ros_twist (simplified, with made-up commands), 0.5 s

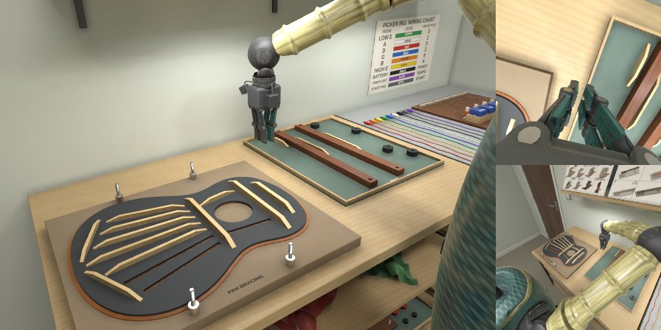R 784 -169 91, 0 0 -100, -17 -99 0, 12. Base. Camera 63 554 501, 66 -60 -45, -68 -73 -2

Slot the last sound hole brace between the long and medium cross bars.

twist: {linear: {x: 0.109, y: -0.198, z: -0.007}, angular: {x: 0.01, y: -0.01, z: -0.01}}
gripper: {position: 0.012}
cmd_vel: {linear: {x: 0.000, y: 0.000}, angular: {z: 0.000}}
